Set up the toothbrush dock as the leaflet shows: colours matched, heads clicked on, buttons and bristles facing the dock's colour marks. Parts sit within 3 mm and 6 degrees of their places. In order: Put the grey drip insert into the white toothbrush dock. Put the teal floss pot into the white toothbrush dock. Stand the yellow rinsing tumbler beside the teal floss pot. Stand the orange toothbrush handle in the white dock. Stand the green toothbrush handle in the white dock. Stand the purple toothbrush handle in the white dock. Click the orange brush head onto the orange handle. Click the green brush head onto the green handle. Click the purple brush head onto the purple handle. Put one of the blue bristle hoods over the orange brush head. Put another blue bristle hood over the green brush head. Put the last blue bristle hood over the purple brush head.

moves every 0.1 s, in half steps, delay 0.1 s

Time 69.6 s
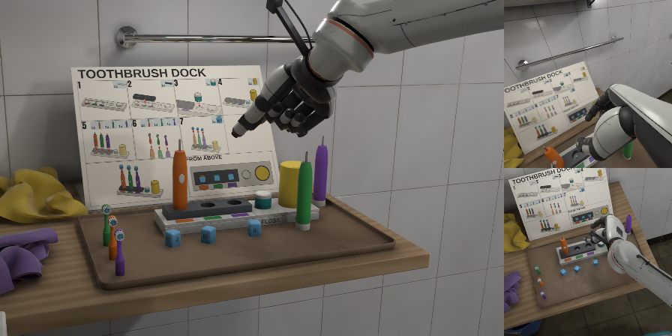C514 R500547509435571527539500592023t521536677i522598678m509562605r486557594l470555584e609489391

R522502493499536497500
R524502492499536497500
R524504492498536499500
R524504492498536499500
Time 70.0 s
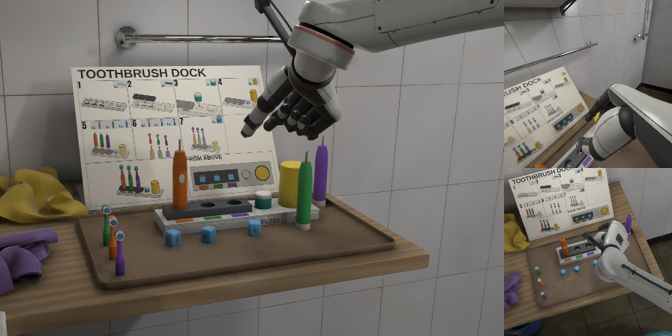C514 R506547508445571544562499578023t521536677i522598678m509562605r486557594l470555584e609488395

R522504493498536499500
R523504491498536499500
R524504492498536499500
R526506493497538498500
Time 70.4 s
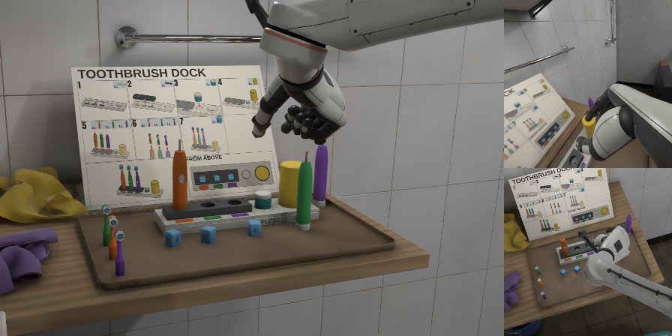C514 R512547507459571557581499559023t521536677i522598678m509562605r486557594l470555584e603487399

R526508493497538498500
R527510492499536497500
R528512490498536499500
R527518489498536499500
